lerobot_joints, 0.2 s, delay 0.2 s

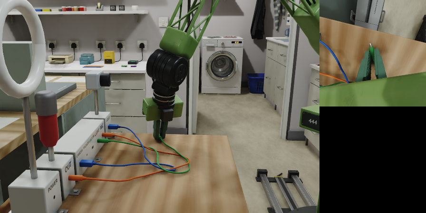R joints 5 41 111 -33 33 118, 798 -136 2, -3 -29 -96, -100 9 0, 10. Torso joints 550. Camera 1234 729 369, -44 -86 -26, -89 45 -1
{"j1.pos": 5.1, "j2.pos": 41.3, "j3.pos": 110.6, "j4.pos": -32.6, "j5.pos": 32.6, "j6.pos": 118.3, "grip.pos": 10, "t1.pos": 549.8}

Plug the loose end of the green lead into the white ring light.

{"j1.pos": 3.3, "j2.pos": 39.2, "j3.pos": 108.4, "j4.pos": -29.8, "j5.pos": 35.7, "j6.pos": 112.9, "grip.pos": 0, "t1.pos": 549.7}
